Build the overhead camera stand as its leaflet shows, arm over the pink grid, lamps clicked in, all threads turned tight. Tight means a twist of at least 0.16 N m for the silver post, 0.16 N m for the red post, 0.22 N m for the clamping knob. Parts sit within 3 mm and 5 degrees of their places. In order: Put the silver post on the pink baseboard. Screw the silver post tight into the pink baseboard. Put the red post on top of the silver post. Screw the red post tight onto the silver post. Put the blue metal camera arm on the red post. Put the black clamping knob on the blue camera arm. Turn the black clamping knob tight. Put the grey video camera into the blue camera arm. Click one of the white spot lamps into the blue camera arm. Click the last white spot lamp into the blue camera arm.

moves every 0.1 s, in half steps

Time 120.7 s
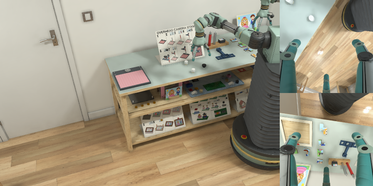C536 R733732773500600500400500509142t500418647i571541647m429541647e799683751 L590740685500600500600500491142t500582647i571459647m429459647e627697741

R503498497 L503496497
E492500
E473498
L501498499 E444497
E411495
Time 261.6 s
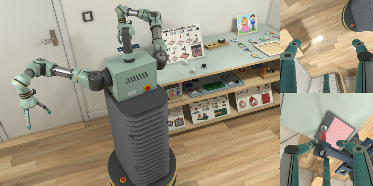C536 R452726738502600497529496404062t500461647i534520647m466520647e514676708 L331740533500600500589500545142t500582647i571459647m429459647e333697600

hold
R504496500
hold
R504494498
R504482498
R502466498
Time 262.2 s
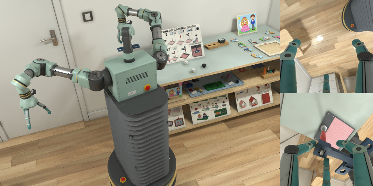C536 R452725738502600497529496404062t500461647i534520647m466520647e514675708 L331740533500600500589500545142t500582647i571459647m429459647e333697600

R502448498
R506442497500502500500
R538452499500508500500
R579470502502516500500
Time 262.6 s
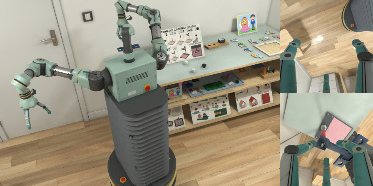C536 R453716738502600497527497404062t500461647i534520647m466520647e513670705 L331741533500600500589500545142t500582647i571459647m429459647e333697600

R618502506502522500500
R636534506502524500500
R642556507500526500500
R642562505500526500500
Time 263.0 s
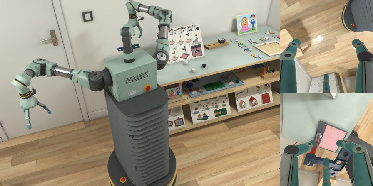C536 R476720739501600498513498401062t500461647i534520647m466520647e536673705 L332740533500600500589500545142t500582647i571459647m429459647e333697600

R642560505500526500500
R641560503500526498500
R641560503500526498500
R639560503502526498500
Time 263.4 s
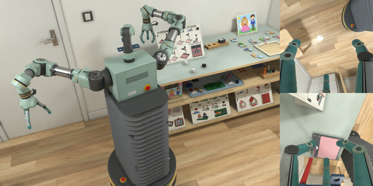C536 R502731739501600498496498400062t500461647i534520647m466520647e558683700 L331740533500600500589500545142t500582647i571459647m429459647e333697600

R640560505502526500500
R640560505502526500500
R642562505500526500500
R642560505500526500500
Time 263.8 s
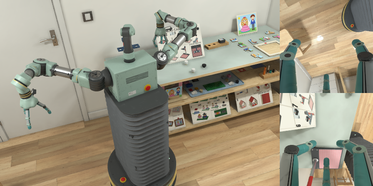C536 R527743740500600499479499402062t500461647i534520647m466520647e576694691 L331740533500600500589500545142t500582647i571459647m429459647e333697600

R642560505500526500500
R640560505502526498500
R639560503502526498500
R637560503502526498500
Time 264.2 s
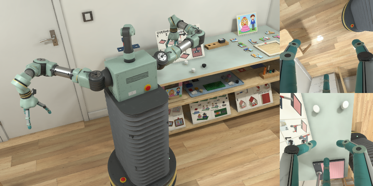C536 R553755741500600499463499407062t500461647i534520647m466520647e588705681 L332740533500600500589500545142t500582647i571459647m429459647e333697600

R639560503502526500500
R640560505502526500500
R640560505502526500500
R639560503500526498500
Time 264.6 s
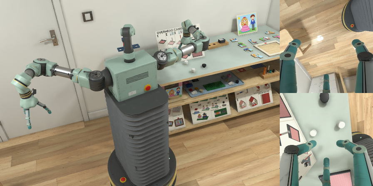C536 R579766742499600499448499414062t500461647i534520647m466520647e594712673 L332740533500600500589500545142t500582647i571459647m429459647e333697600

R639560503500526498500
R637560503502526498500
R631566504502526500500
R621570503502524500500
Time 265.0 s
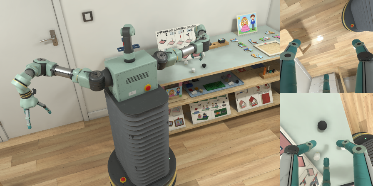C536 R605778742499600499435499424062t500461647i534520647m466520647e593714673 L332740533500600500589500545142t500582647i571459647m429459647e333697600

R589568503502518498500
R553560504504510498500
R518540502
R506518499
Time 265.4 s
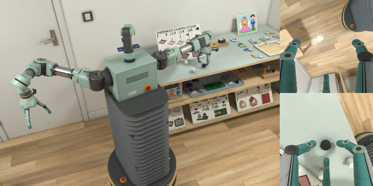C536 R617790743500600500429500430062t500461647i534520647m466520647e589715680 L332740533500600500589500545142t500582647i571459647m429459647e333697600

hold
hold
R498496498
hold
hold
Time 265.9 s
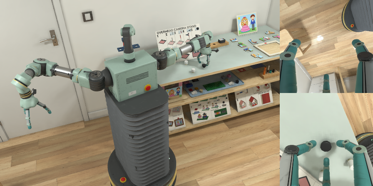C536 R617791743500600500429500430062t500461647i534520647m466520647e589715680 L332740533500600500589500545142t500582647i571459647m429459647e333697600

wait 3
R496496499
R494494497
hold
hold
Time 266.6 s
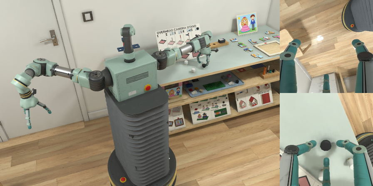C536 R616791743500600500429500430062t500461647i534520647m466520647e589715680 L332740533500600500589500545142t500582647i571459647m429459647e333697600

hold
Rt500503500i497498500m503498500
R498500500t500505499i493496498m507496498
R498504500t500502500i498499500m502498500
R496506500t500501500
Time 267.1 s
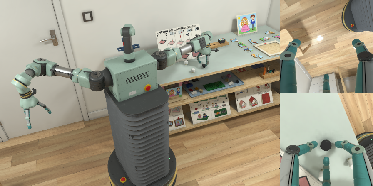C536 R616791743500600500429500430053t500465646i529517646m471517646e589715680 L332740533500600500589500545142t500582647i571459647m429459647e333697600

R496506500
R498506500
R500508498
R500508498
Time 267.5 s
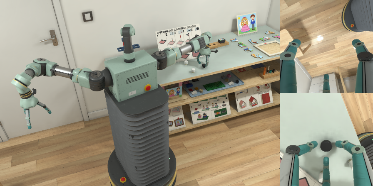C536 R616793743500600500429500430055t500464647i531518647m469518647e588715681 L332740533500600500589500545142t500582647i571459647m429459647e333697600

R498508498
R498508498
R500508498
R500508498
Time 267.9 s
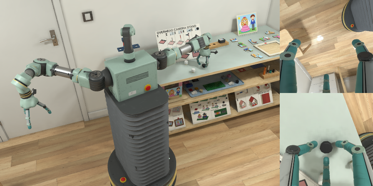C536 R616795743500600500429500430055t500464647i531518647m469518647e588716682 L332740533500600500589500545142t500582647i571459647m429459647e333697600

R500508498
R500508498
R500508496
hold
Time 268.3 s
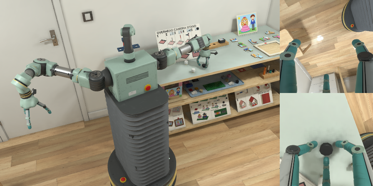C536 R616797743500600500429500430055t500464647i531518647m469518647e587717683 L332740533500600500589500545142t500582647i571459647m429459647e333697600

hold
hold
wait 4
Rt500505500i495497500m505498500
hold
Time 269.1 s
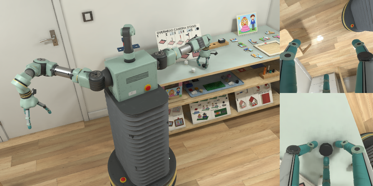C536 R616798743500600500429500430051t500467647i530517647m471517647e587717682 L332740533500600500589500545142t500582647i571459647m429459647e333697600

Rt500505500m505498500
Rt500505500i495497500m505497500
Rt500505500i495497500m504497500
Rt500505500m504497500
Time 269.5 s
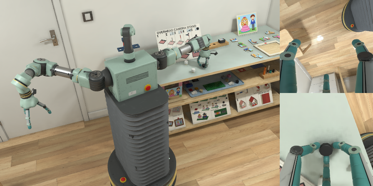C536 R616798743500600500429500430038t500473647i524514647m476514647e587717682 L332740533500600500589500545142t500582647i571459647m429459647e333697600

Rt500505500i495497500m505497500
Rt500505500i495497500m505497500
Rt500499500i499500500m502499500
Rt500508497i489494495m511494495
R500498498t500518491i478487487m522487487
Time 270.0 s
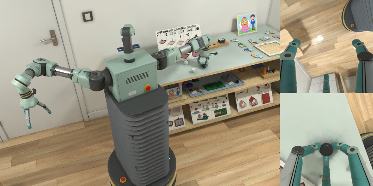C536 R616798743500600500429500430032t500475647i521512647m479512647e587717682 L332740533500600500589500545142t500582647i571459647m429459647e333697600

Rt500526487i470482480m530483480
R500490498t500524488
R500472498
R494450499500490500500
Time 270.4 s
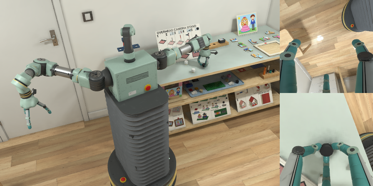C536 R616795743500600500429500430030t500477646i521512646m480511646e587716682 L332740533500600500589500545142t500582647i571459647m429459647e333697600

R480428498500472500500m528484482
R453418496498450500500
R419414494498432500500
R391418495500418500500
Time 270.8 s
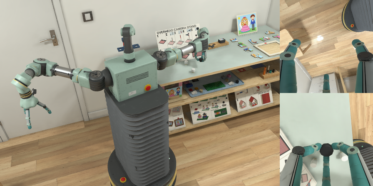C536 R606781743500600500456500410030t500477646i521512646m480511646e592714676 L332740533500600500589500545142t500582647i571459647m429459647e333697600

R373422495500412500500
R368428494500412500500
R364432494498412500500
R366434492498412500500
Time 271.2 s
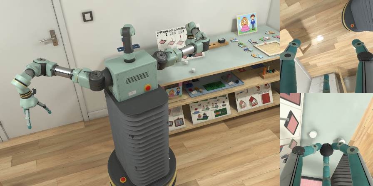C536 R581769743501600500511500401030t500477646i521512646m480511646e594713673 L332740533500600500589500545142t500582647i571459647m429459647e333697600

R364432494498412500500
R366432494500412502500
R366432494498412502500
R366432492498412502500
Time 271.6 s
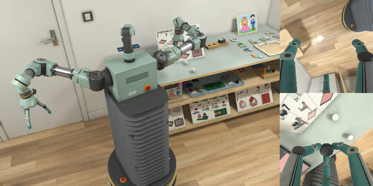C536 R557757742501600500562499422030t500477646i521512646m480511646e589708679 L332740533500600500589500545142t500582647i571459647m429459647e333697600

R366432492498412502500
R366432494500412502500e442444553
R368432494500412502500
R368432494500412500500
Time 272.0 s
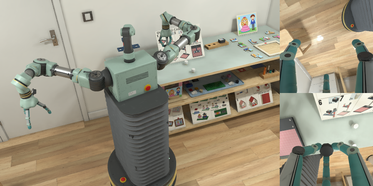C536 R532744742500600500595500468030t500477646i521512646m480511646e579699689 L331740533500600500589500545142t500582647i571459647m429459647e333697600

R368432494498412500500
R366432494498412502500
R366432494498412502500
R366432494500412502500
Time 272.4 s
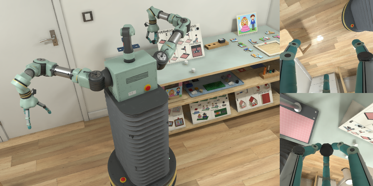C536 R507732742501600499597499523030t500477646i521512646m480511646e564687698 L331740533500600500589500545142t500582647i571459647m429459647e333697600

R368434494500412502500
R368434494500412502500
R368434494500412502500
R368432494500412502500
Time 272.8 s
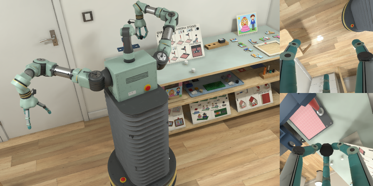C536 R482721741501600500570500572030t500477646i521512646m480511646e543676704 L331740533500600500589500545142t500582647i571459647m429459647e333697600

R368432494500412502500
R370436494500414502500
R370446494500416502500
R391468495500430500500
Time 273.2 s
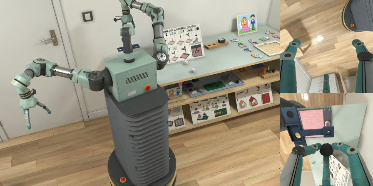C536 R458710741500600499523501597030t500477646i521512646m480511646e519667704 L331740533500600500589500545142t500582647i571459647m429459647e333697600

R427502495500456500500
R466522498500480500500
R492520499
hold
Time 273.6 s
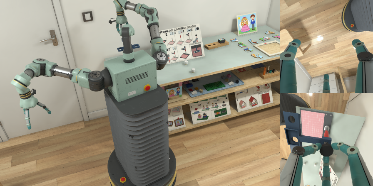C536 R450713741501600499509501600030t500477646i521512646m480511646e508667704 L331740533500600500589500545142t500582647i571459647m429459647e333697600

hold
hold
R502498498500500502500
hold
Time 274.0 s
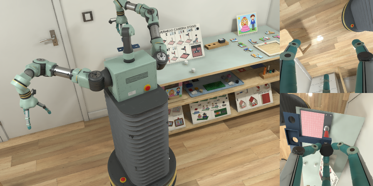C536 R450712741500600499509501600030t500477646i521512646m480511646e508667704 L331741533500600500589500545142t500582647i571459647m429459647e333697600

hold
hold
hold
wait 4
R506502497
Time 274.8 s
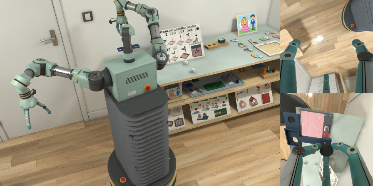C536 R450713741500600499509501600030t500477646i521512646m480511646e509668704 L331740533500600500589500545142t500582647i571459647m429459647e333697600

R506504497
R508506497502500500500
R508506497
R506506499i472482481m529485482
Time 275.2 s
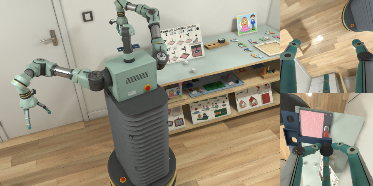C536 R451714740500600500509500600030t500477646i521512646m480511646e510668704 L331740533500600500589500545142t500582647i571459647m429459647e333697600

R504506500
R504506500
R504506498
R504504498
